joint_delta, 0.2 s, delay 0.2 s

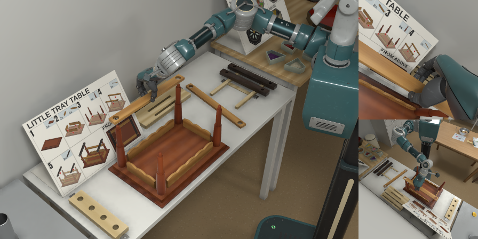R joints 104 5 -109 73 71 -76 92, 655 77 258, 0 0 -100, 94 -34 -1, 27, tips 17 24 125, 21 66 126, 5 66 126, -10 40 66, -21 39 60. Torso joints 702. Base. Camera 83 1264 1308, 27 -70 -66, -93 -36 1

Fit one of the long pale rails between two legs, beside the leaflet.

R472499498493498510494485t500515497i499492498m500493498r500500500l501500500 B500500500
